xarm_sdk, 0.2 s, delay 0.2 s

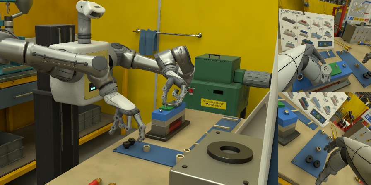R 487 -415 62, 0 0 -100, 100 -8 0, 95, tips 9 -5 134, 25 106 136, 7 106 136, -11 44 71. L 550 -148 117, -9 -65 -76, -99 13 0, 22, tips 14 -25 134, 16 -76 135, 7 -49 68, -11 -47 60. Base. Camera 963 -1408 484, -39 89 -24, 91 41 3
right.set_servo_cartesian([487.2, -415.5, 61.6, 180.0, 0.2, 85.2])
right.set_gripper_position(782)
right.move_thumb(9.4, -5.4, 133.9)
right.move_index(25.2, 105.8, 136.0)
right.move_middle(6.6, 106.4, 135.8)
right.move_ring(-10.7, 43.8, 71.2)
left.set_servo_cartesian([550.0, -148.2, 116.7, 179.8, -40.7, -97.6])
left.set_gripper_position(176)
left.move_thumb(14.3, -24.9, 134.2)
left.move_index(16.4, -76.5, 135.3)
left.move_middle(6.8, -48.7, 67.7)
left.move_ring(-11.0, -47.0, 60.0)
base.move(0.0, 0.0, 0.0)

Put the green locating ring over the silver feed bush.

right.set_servo_cartesian([487.5, -415.5, 61.4, 180.0, 0.2, 85.2])
right.set_gripper_position(584)
right.move_thumb(10.5, 4.3, 134.4)
right.move_index(25.2, 88.8, 135.6)
right.move_middle(6.6, 88.7, 135.9)
right.move_ring(-10.7, 43.8, 71.3)
left.set_servo_cartesian([550.1, -147.5, 124.2, 179.9, -40.6, -97.7])
left.set_gripper_position(202)
left.move_thumb(14.2, -23.1, 134.1)
left.move_index(16.3, -79.7, 135.3)
base.move(0.0, 0.1, 0.0)
